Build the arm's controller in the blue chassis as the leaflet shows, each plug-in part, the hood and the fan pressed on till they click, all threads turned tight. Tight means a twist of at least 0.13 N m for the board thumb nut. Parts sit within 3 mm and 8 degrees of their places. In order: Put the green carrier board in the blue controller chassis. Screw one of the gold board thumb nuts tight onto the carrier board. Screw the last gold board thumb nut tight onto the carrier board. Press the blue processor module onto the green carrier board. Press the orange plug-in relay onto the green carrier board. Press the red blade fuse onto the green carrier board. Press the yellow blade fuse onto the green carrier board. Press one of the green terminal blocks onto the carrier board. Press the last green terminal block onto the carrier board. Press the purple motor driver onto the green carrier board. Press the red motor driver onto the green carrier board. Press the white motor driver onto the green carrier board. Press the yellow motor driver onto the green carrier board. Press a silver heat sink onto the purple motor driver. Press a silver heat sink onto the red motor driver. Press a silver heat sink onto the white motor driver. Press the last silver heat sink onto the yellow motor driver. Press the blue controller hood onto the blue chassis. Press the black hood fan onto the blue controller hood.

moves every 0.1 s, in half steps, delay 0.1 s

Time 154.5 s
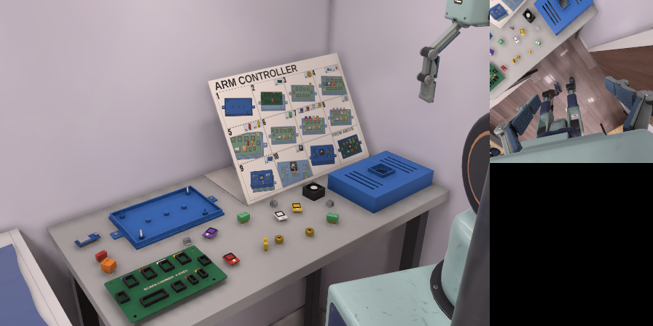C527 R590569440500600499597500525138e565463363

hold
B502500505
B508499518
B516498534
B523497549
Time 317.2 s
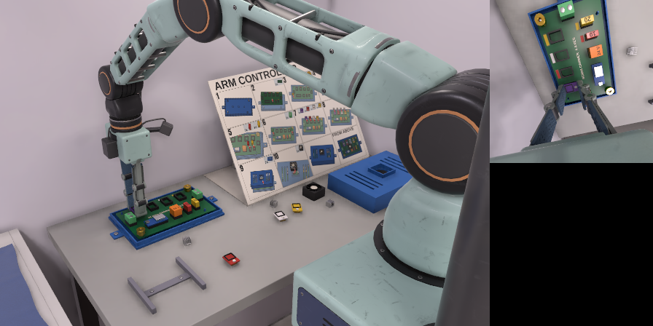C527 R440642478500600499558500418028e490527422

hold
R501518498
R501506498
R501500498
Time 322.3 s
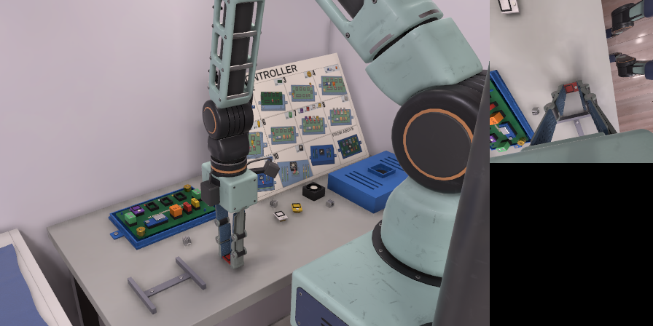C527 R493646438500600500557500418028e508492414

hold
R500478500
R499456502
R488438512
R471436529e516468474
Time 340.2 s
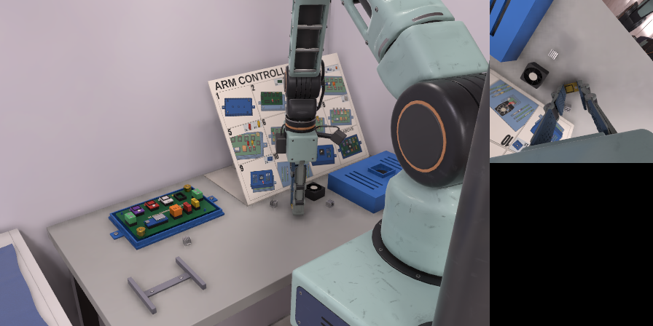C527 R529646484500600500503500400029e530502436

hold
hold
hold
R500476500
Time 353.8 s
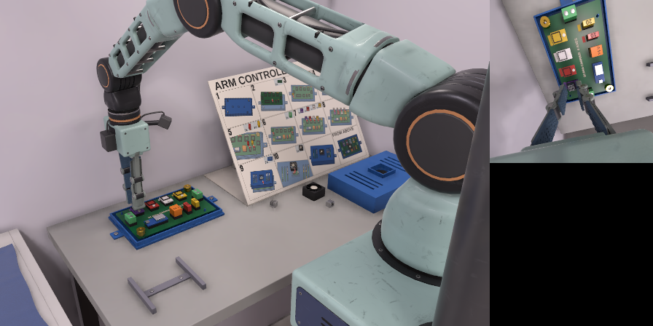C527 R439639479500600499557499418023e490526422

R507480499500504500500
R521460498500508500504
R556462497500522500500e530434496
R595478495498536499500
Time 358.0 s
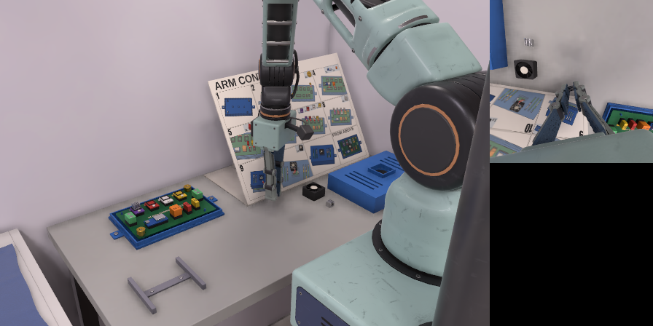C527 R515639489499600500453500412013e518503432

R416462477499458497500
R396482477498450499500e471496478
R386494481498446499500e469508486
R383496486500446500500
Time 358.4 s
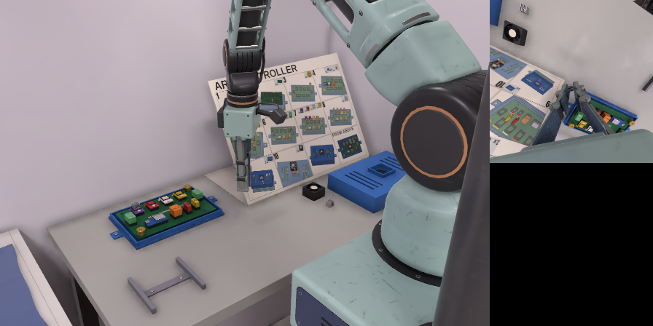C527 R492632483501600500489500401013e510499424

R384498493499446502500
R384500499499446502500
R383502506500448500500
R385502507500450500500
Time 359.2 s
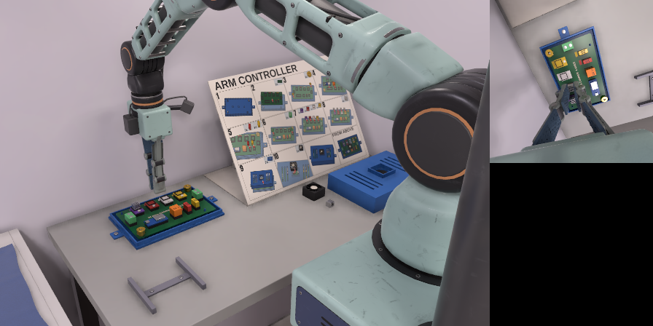C527 R448633484501600499556499417013e495520425

R488524501
R497512501501498503500
R500504500
hold
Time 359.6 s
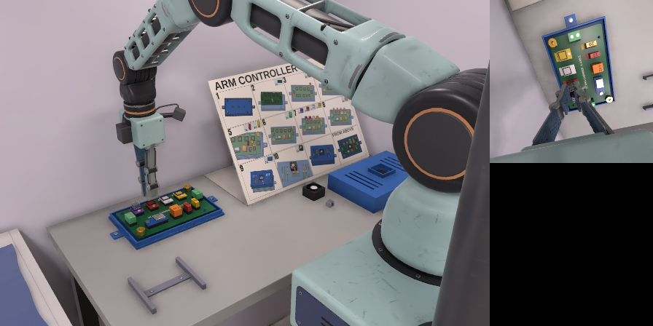C527 R447637484500600500558500419013e495523425

R500502500
hold
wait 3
R499504502498500499500
R499508502498502499500
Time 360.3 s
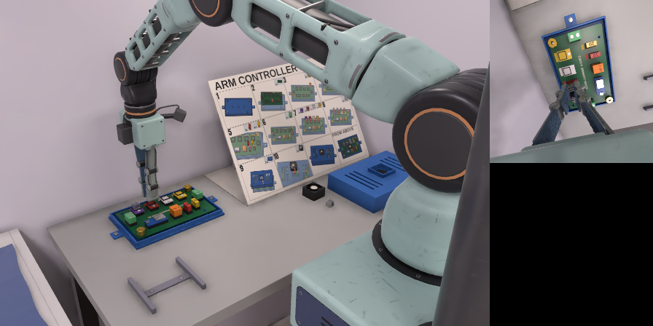C527 R447637484500600499558499419013e494523426

R500510500
R500508500
R500510500
R500512500
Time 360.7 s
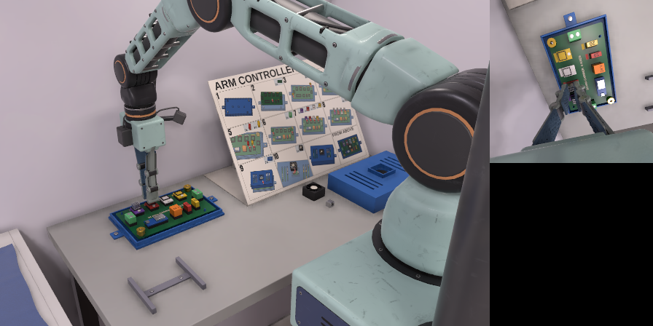C527 R446639484500600499557499418013e494525426

hold
hold
R500516500
R500522500
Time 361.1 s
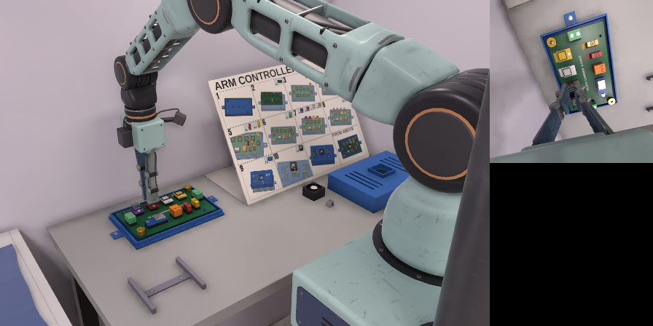C527 R446639484500600499557499418013e494525426

R500526500
R500528500
R500528500
hold
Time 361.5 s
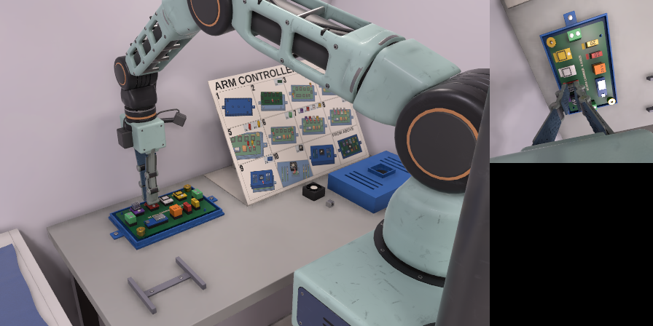C527 R446639484500600499557499418013e494526426

hold
R500516500
R500506500
R500500500
R500496500
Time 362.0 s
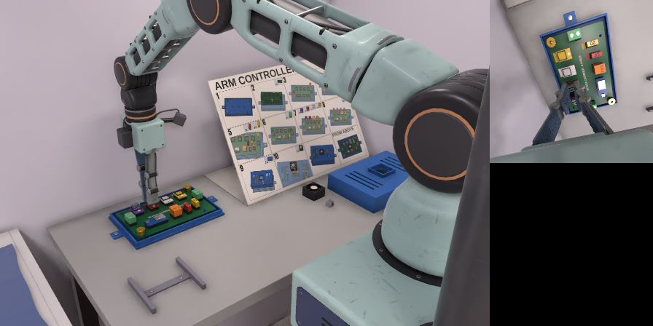C527 R446639484500600499557499418013e494525426

hold
hold
R500496500500500500510
hold
hold
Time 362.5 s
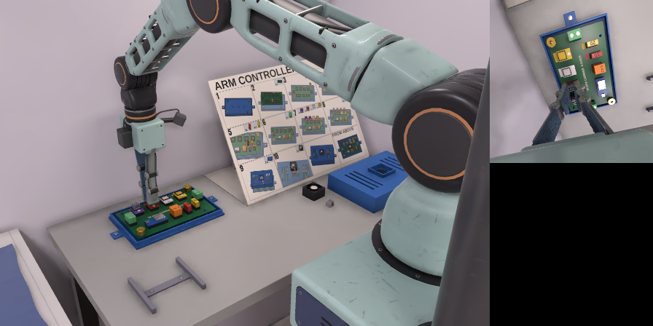C527 R446639484500600499557499418017e494525426

hold
hold
hold
R507480499
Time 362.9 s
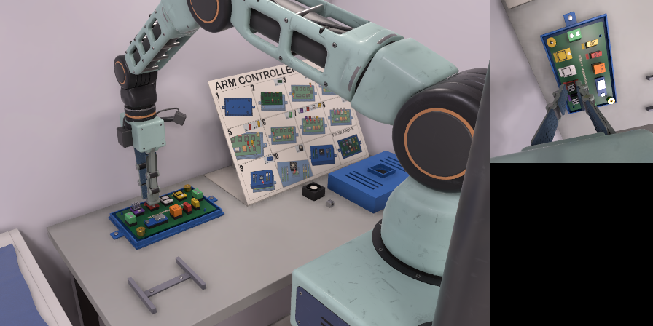C527 R446639484500600499557499418023e494525426

R521462498500500500504
R557464495500498500500
R591480493
R612488492500498500500
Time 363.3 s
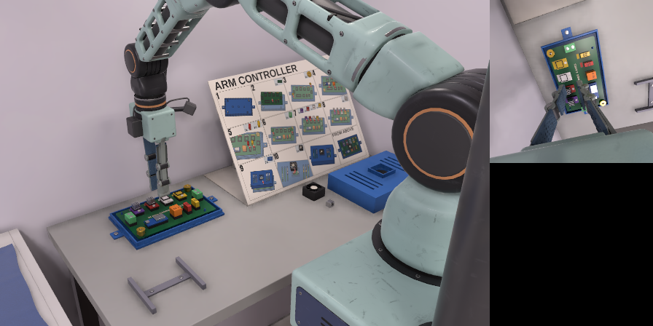C527 R458632484500600499558499419027e500512425

R619492491500496500500
R618494492
R619496495499498497500
R618496497499498497500
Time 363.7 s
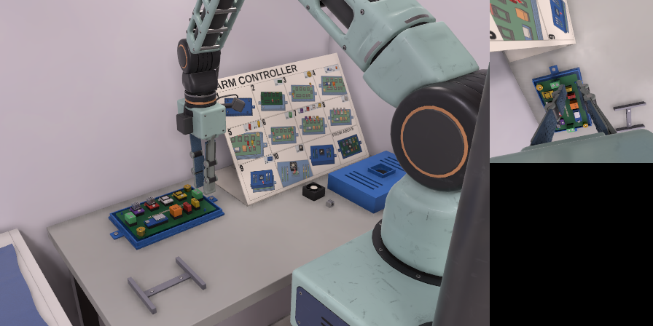C527 R484631482499600500560500420027e512500426

R621498500499498497500
R619500504500498500500
R620502507500498500500
R621502509e569486516
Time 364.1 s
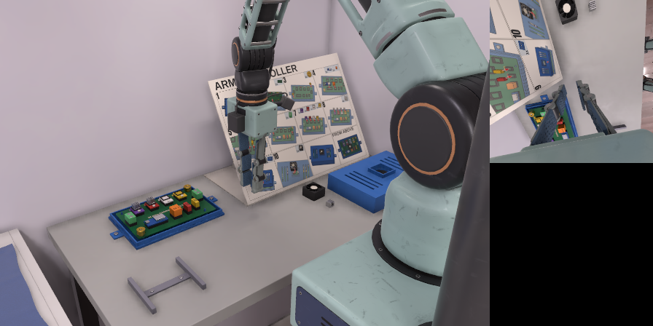C527 R510630483499600500561501421027e526493428

R619504513499498497500e569492516
R619506515
R616508516
R605510515
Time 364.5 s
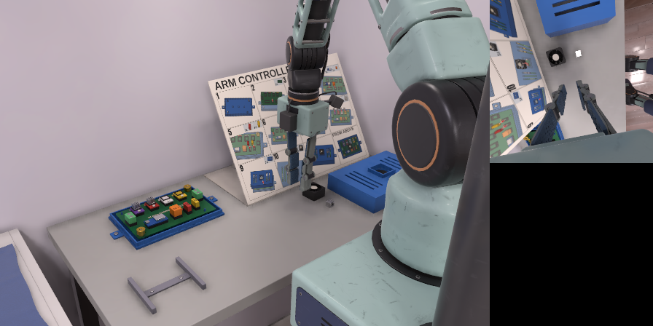C527 R535632486500600500562500422027e541493432

R591516513501498498500
R556530508
R522538504
R504530500
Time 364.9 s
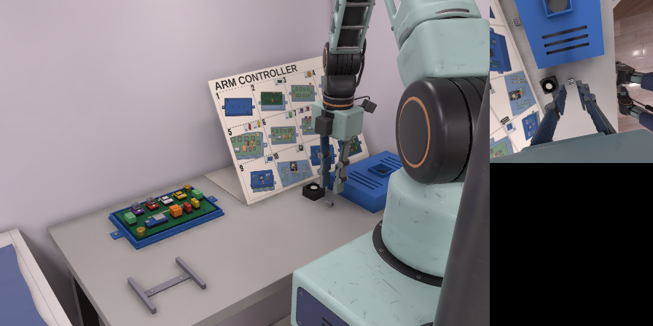C527 R548638488500600500563500422027e549496436

R500514500
R498506499
hold
R500502500
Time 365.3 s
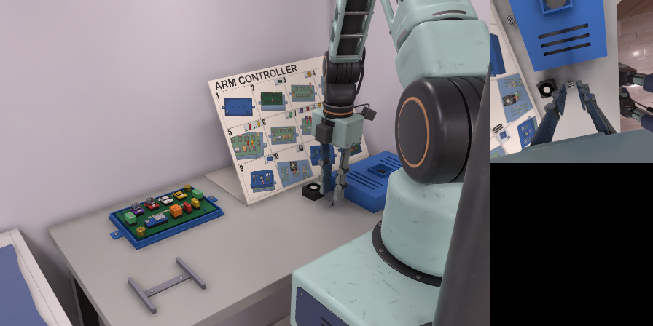C527 R548640488500600500563500422027e548498437

hold
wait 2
R499512502500502500500
R497524501
R497528501
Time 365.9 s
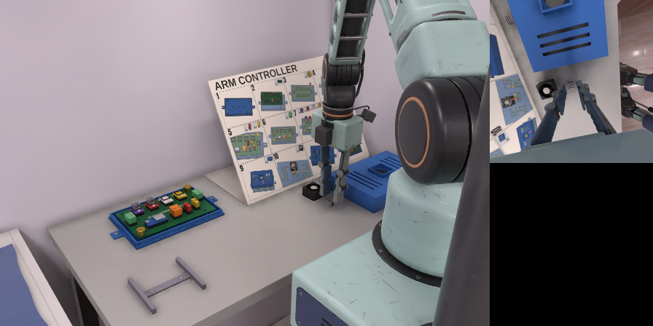C527 R548642488500600500562500422027e548500438

R499520502
R500510500
hold
R500500500
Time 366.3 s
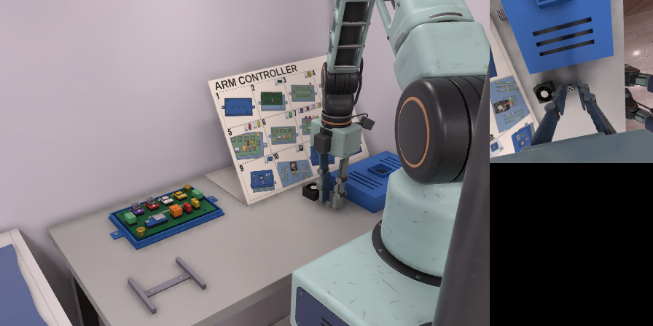C527 R548645488500600500562500422027e548502440

R500500500500500500473
hold
hold
hold
hold
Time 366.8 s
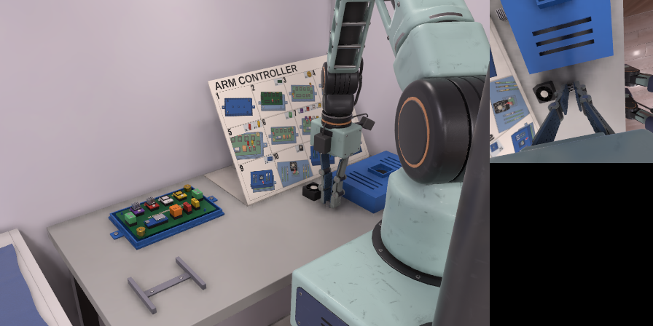C527 R548645488500600500562500422013e548502440

hold
hold
hold
R500478500
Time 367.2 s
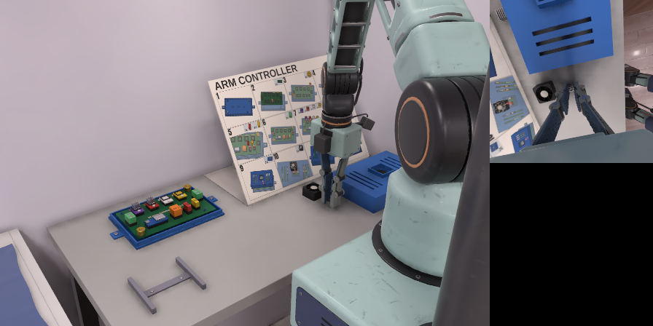C527 R548645488500600500562500422013e548502440

R497454501
R478438496
R452438494500502500500
R419456489
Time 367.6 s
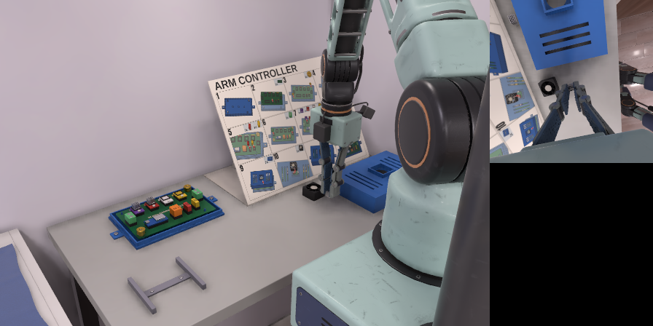C527 R545635488500600500562500422013e545493433

R396482487
R382494488
R382494490
R383494492499502502500
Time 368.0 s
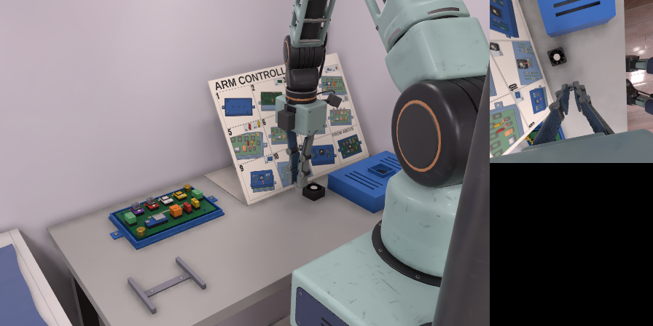C527 R522630485501600500562500421013e530493429

R382496494
R383498497e446522493
R381500500499502502500e447528496
R382502508e444536498
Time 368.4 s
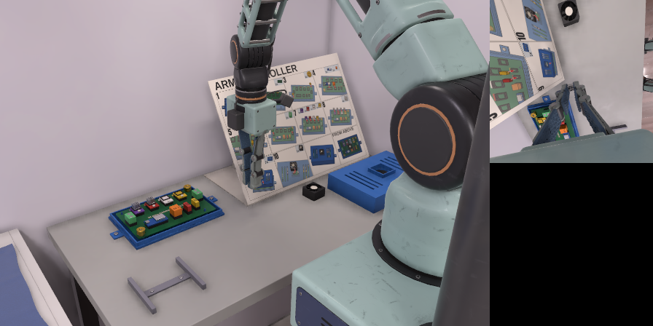C527 R497630484501600499561499420013e518498427

R382504512500502500500e441544499
R382506516
R384506517502502501500
R395506518501502503500
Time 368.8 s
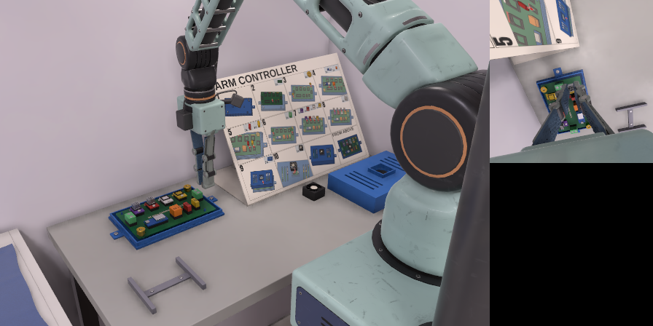C527 R471631487501600499559498419013e505509427

R413510517501502503500
R440520512
R469530506
R488524503
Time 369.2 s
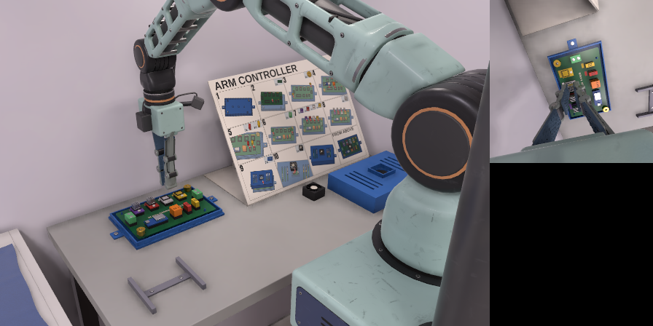C527 R455634489501600499558498419013e498521428

R497512501
R500504500
hold
hold
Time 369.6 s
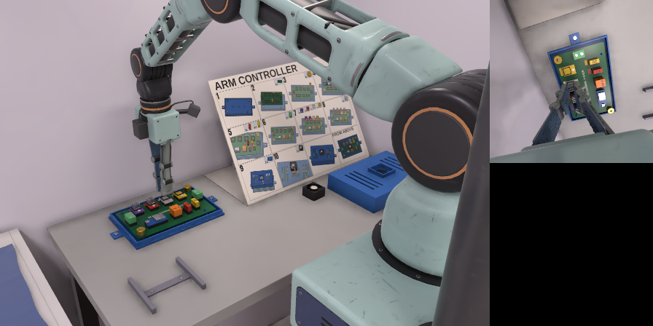C527 R454637489500600499558499419013e498522428

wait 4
R500506500
R500510500497502501500
R500510500
R501508503
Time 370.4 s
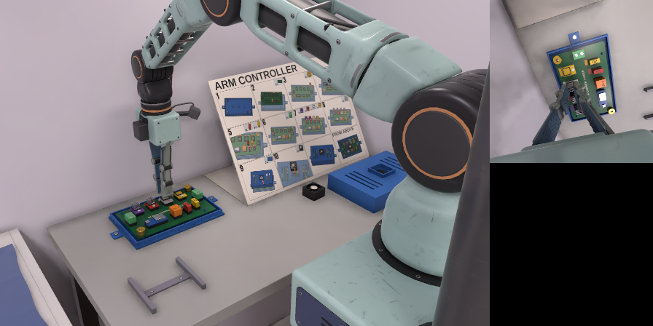C527 R454638490500600498558498418013e498524429

R500512500
R500512500
R500510500
hold
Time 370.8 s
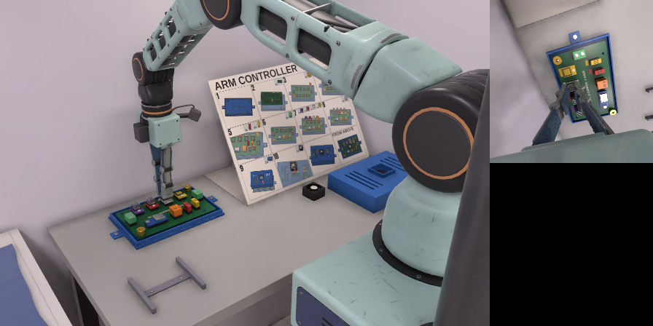C527 R454639490500600498558499418013e498525429

hold
R501516498
R501522498
R500528500
R500530500
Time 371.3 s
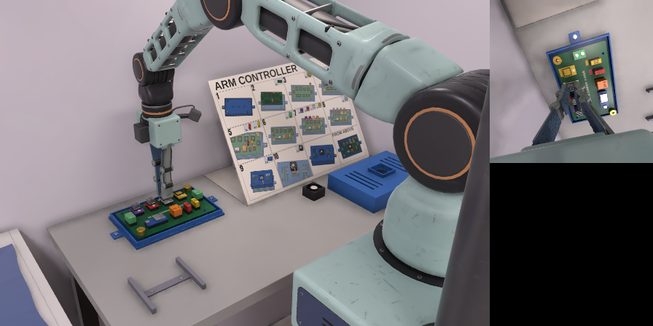C527 R454639490500600498558499418013e498525430

hold
R500530500
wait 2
R500518500
R500506500
R500500500
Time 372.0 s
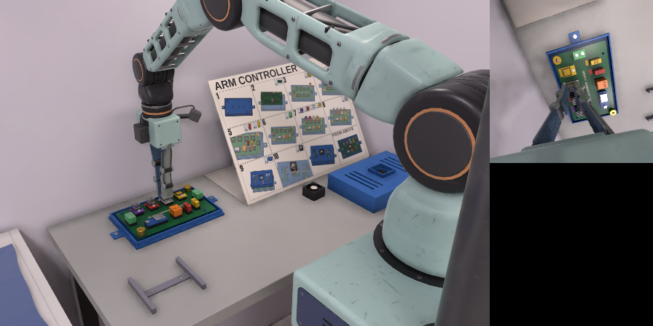C527 R454639490500600498557499418013e498525429

R500498500
R500496500
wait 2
R500496500500498500510
hold
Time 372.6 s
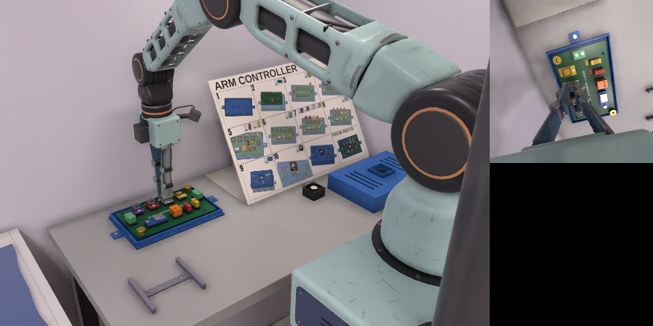C527 R454639490500600498558499418013e498524429

R500496500500500500500
hold
hold
hold
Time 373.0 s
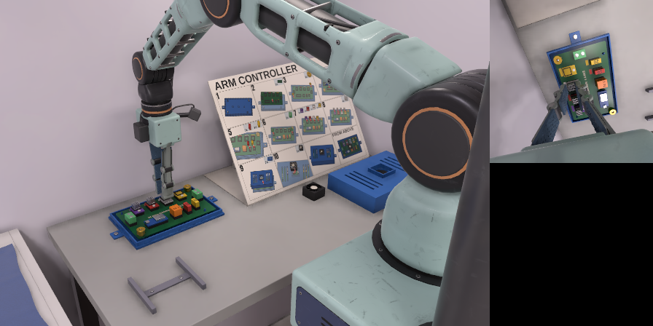C527 R454639490500600498558499418023e498524429

hold
hold
hold
R507480499500502500500
R520458496500506500504
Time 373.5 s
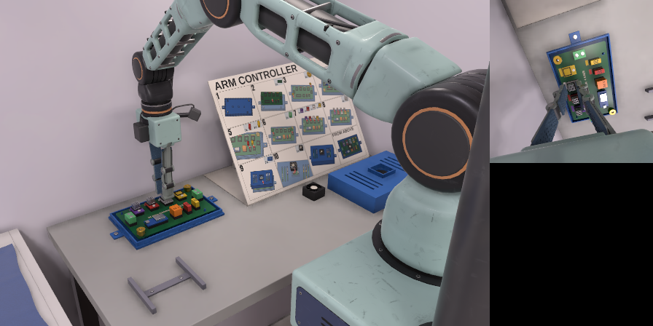C527 R454638489500600498558499418023e499522429

R554452487500518500500
R588462481500532500500
R608468479500538500500
R617470481498542499500
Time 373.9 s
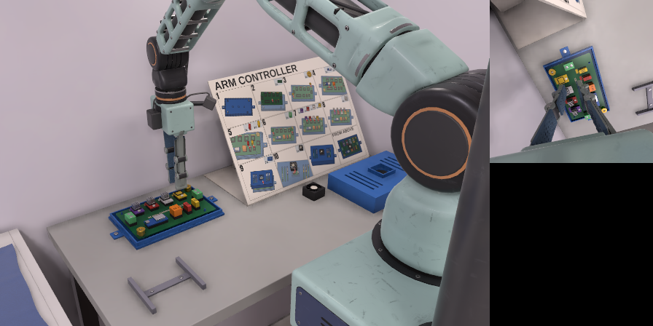C527 R468629487499600499543500410027e506506425

R620474487498544499500
R618480497498542499500
R618486510498542499500
R617490523498542499500
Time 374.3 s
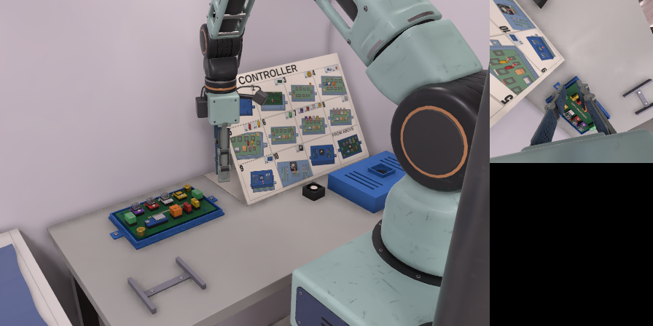C527 R493624485498600499512500401027e516494424

R618496536499544497500
R612502545501542498500e541508530
R607510554501542498500e542520537
R607512560501540498500
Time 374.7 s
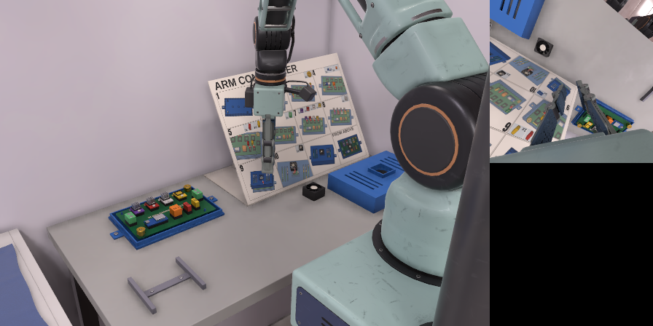C527 R518624494499600500480499402027e526495429

R604512565501540498500
R597512567500538500500
R598514569501538498500
R595516570501538498500
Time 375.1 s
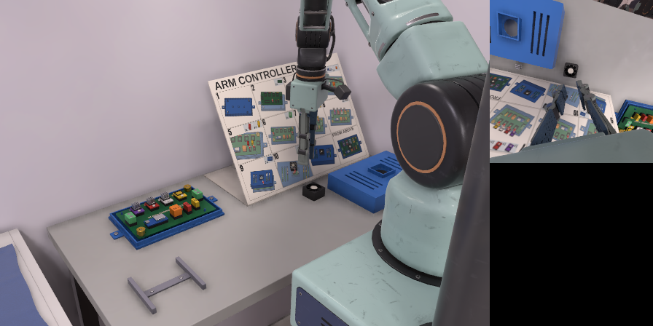C527 R541626508499600499451499413027e534505440

R595516570503538499500
R597518571503538499500
R585524565502532501500
R569530556502526501500
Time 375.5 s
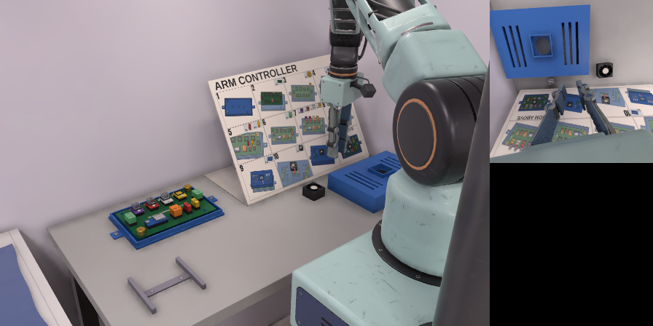C527 R561630524500600499428500430027e545522449

R539538531503516499500
R515542511
R501532503
R499516502
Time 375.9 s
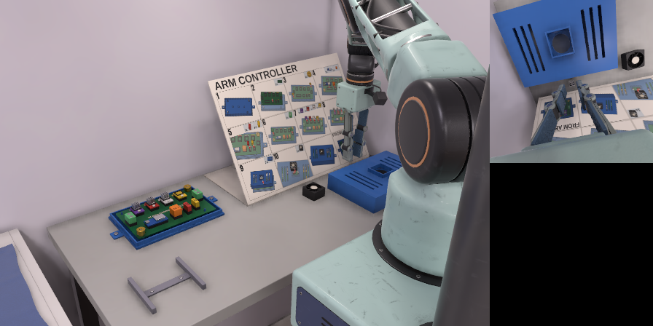C527 R569638530500600500422500438027e550532452

R500506500500500500500
hold
R500502500
hold
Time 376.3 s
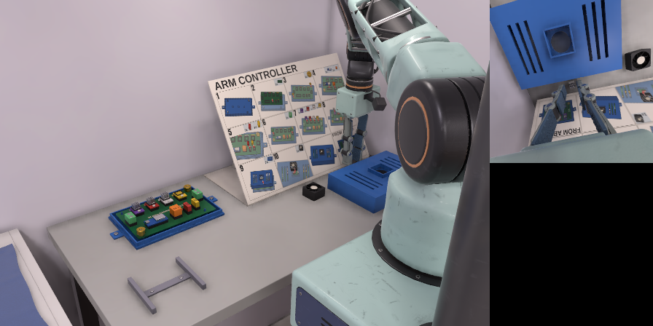C527 R569640530500600500422500438027e550532452

hold
R497514501
R497526501500502500500
R497528501
R499520502
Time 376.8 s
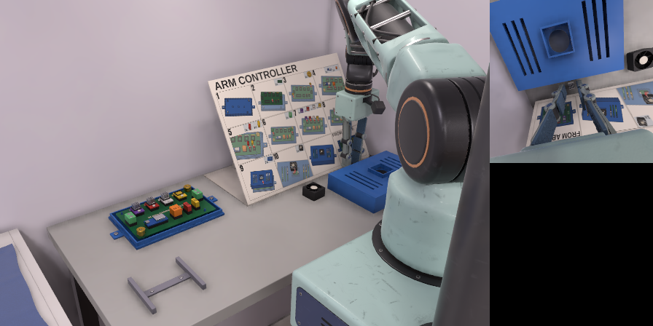C527 R568643530500600500421500438027e550535453

R500510500
hold
hold
R500500500500500500473
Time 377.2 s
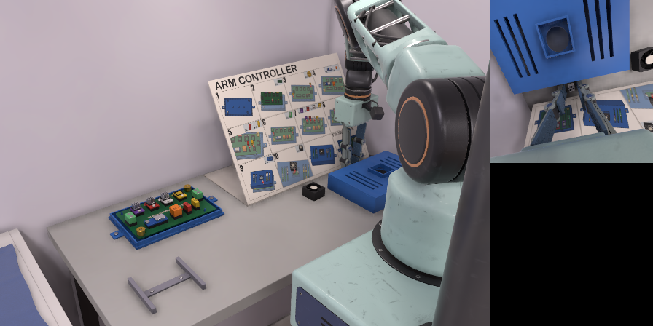C527 R568645530500600500421500438027e550536453

hold
hold
hold
hold
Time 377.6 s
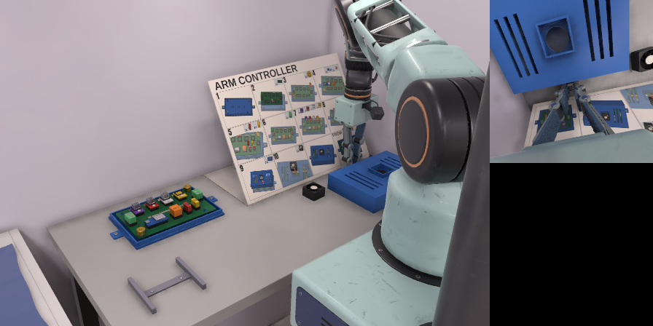C527 R568645530500600500421500438013e550536453

hold
hold
hold
R500478500
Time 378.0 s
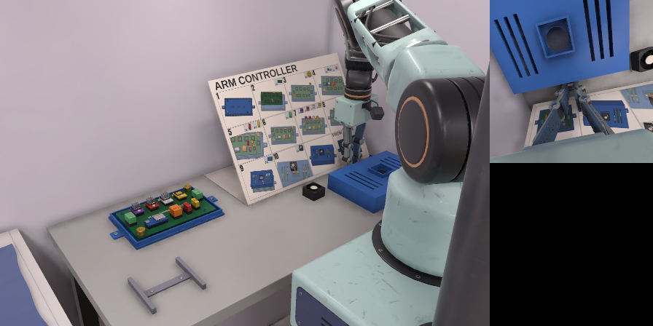C527 R568645530500600500421500438013e550536453

R496452498
R485430489500494500500
R468428474500488500500
R439446456500478500500
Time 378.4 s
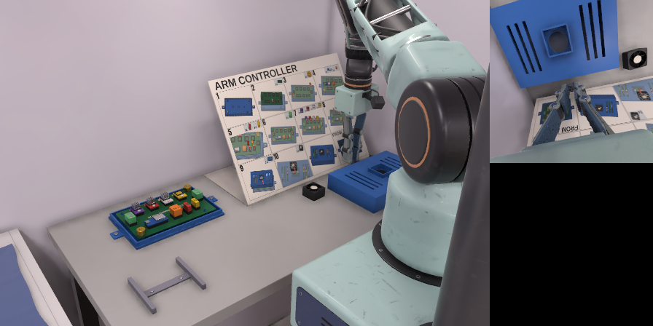C527 R566634528500600501423500436013e546523450

R414472438498470499500
R402484431498466499500
R404484432498466499500
R406486432497464501500
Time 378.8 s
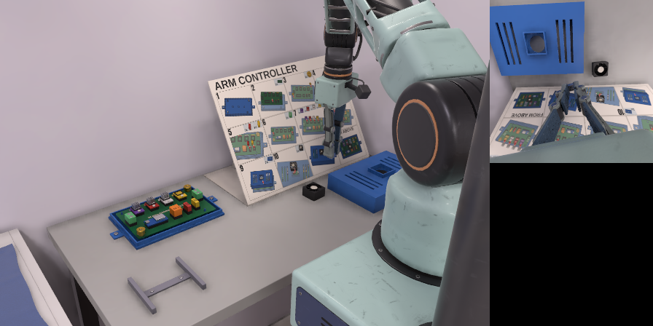C527 R550628517500600501437501422013e537510443

R399486432497462501500
R400486434498462499500
R399488438498462499500
R396490444497460501500e468472465
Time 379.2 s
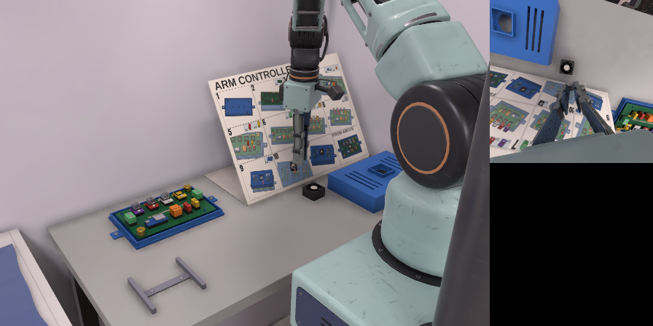C527 R526625500500600501465501406013e524497430

R394492447497460501500e469480468
R391494454498456499500e464492473
R387500464498454499500
R382506479497452501500
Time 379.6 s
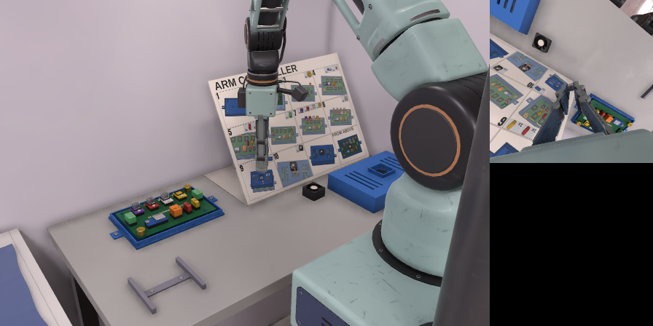C527 R503623489500600500497500400013e517495424

R384516498497450501500
R386524514500448500500
R389528526502450501500
R400528531501454503500
